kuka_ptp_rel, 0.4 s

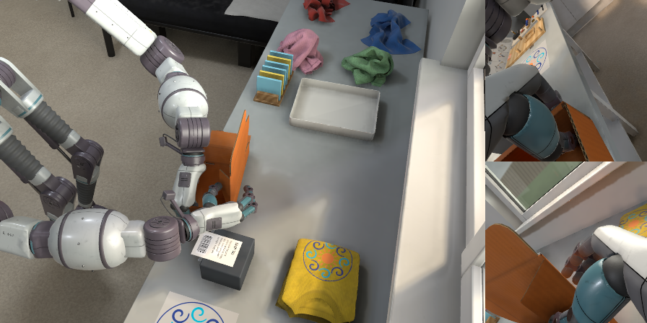R joints 55 37 -28 82 106 -45 12, 809 -157 867, -9 93 -34, 100 10 -1, 58, tips 21 16 154, 30 95 154, 6 95 154. L joints 69 10 -58 86 52 -64 -34, 699 -202 755, 18 -1 -98, -9 100 -2, 4, tips 22 -44 153, 29 -68 154, 6 -69 154. Torso joints 447. Base. Camera 1067 -850 1830, -21 63 -75, 95 32 0

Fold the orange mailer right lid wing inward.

R: PTP_REL {A1 0.05, A2 0.03, A3 -0.08, A4 0.01, A5 0.02, A6 0.05, A7 0.03}
R: GRIP(53.4)
R: SET_thumb({thumb_x 0.3, thumb_y 0.6, thumb_z -0.1})
R: SET_index({index_x 0.0, index_y -1.0, index_z 0.0})
R: SET_middle({middle_x 0.0, middle_y -2.0, middle_z 0.0})
L: GRIP(0.0)
L: SET_middle({middle_x -0.3, middle_y -1.5, middle_z 1.1})
